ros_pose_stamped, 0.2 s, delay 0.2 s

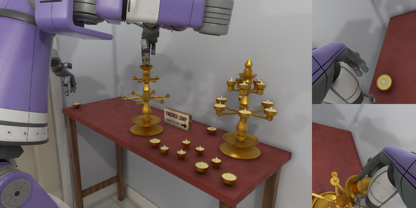R 471 -82 297, 0 1 -100, 82 58 0, 29, tips 14 24 124, 24 68 125, 6 69 125, -10 40 66. L 506 426 99, 4 2 -100, -92 -40 -4, 46, tips 15 -16 125, 24 -78 125, 6 -77 125, -10 -40 66. Base. Camera -407 -649 431, 82 49 -29, 51 -86 1
right_pose: {position: {x: 0.4709, y: -0.0825, z: 0.2969}, orientation: {x: -0.460, y: -0.888, z: -0.003, w: 0.000}}
right_gripper: {position: 0.0292}
right_thumb: {thumb_x: 0.0144, thumb_y: 0.0244, thumb_z: 0.1238}
right_index: {index_x: 0.0239, index_y: 0.0685, index_z: 0.1252}
right_middle: {middle_x: 0.0063, middle_y: 0.0687, middle_z: 0.1250}
right_ring: {ring_x: -0.0097, ring_y: 0.0400, ring_z: 0.0657}
left_pose: {position: {x: 0.5064, y: 0.4259, z: 0.0994}, orientation: {x: -0.836, y: 0.549, z: -0.013, w: 0.019}}
left_gripper: {position: 0.0461}
left_thumb: {thumb_x: 0.0150, thumb_y: -0.0164, thumb_z: 0.1247}
left_index: {index_x: 0.0241, index_y: -0.0777, index_z: 0.1254}
left_middle: {middle_x: 0.0065, middle_y: -0.0772, middle_z: 0.1254}
left_ring: {ring_x: -0.0099, ring_y: -0.0404, ring_z: 0.0660}
base: {forward: 0.0000, left: 0.0000, turn_left: 0.000}

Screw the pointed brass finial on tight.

right_pose: {position: {x: 0.4711, y: -0.0827, z: 0.2962}, orientation: {x: -0.461, y: -0.888, z: -0.003, w: 0.000}}
right_gripper: {position: 0.0191}
right_thumb: {thumb_x: 0.0154, thumb_y: 0.0284, thumb_z: 0.1238}
right_index: {index_x: 0.0239, index_y: 0.0618, index_z: 0.1252}
right_middle: {middle_x: 0.0063, middle_y: 0.0619, middle_z: 0.1251}
right_ring: {ring_x: -0.0098, ring_y: 0.0400, ring_z: 0.0658}
left_pose: {position: {x: 0.5060, y: 0.4256, z: 0.0990}, orientation: {x: -0.836, y: 0.549, z: -0.012, w: 0.019}}
left_thumb: {thumb_x: 0.0151, thumb_y: -0.0165, thumb_z: 0.1247}
left_index: {index_x: 0.0241, index_y: -0.0780, index_z: 0.1257}
left_middle: {middle_x: 0.0060, middle_y: -0.0776, middle_z: 0.1254}
left_ring: {ring_x: -0.0098, ring_y: -0.0403, ring_z: 0.0655}
